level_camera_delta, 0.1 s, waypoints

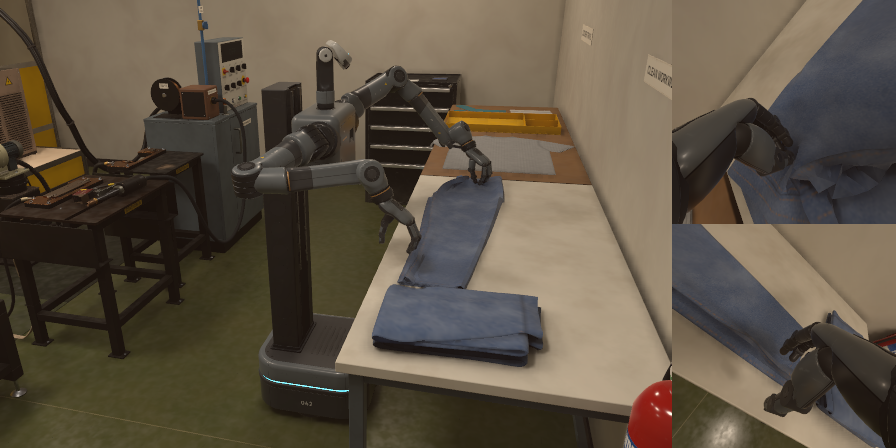R 161 670 1510, -15 99 1, 95 14 -27, 68, tips 17 5 124, 27 89 125, 6 89 125, -16 89 121. L 577 740 2282, 1 100 0, -76 1 65, 5, tips 17 -36 123, 24 -58 124, 6 -57 125, -14 -58 121. Base. Camera 1590, -1 37 93, 100 2 0

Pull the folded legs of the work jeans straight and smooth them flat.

R500501500501500500499t500501500i500500500r500500500 L488503511500499500501t500501501i500501500m500499499r500499500 B500500500
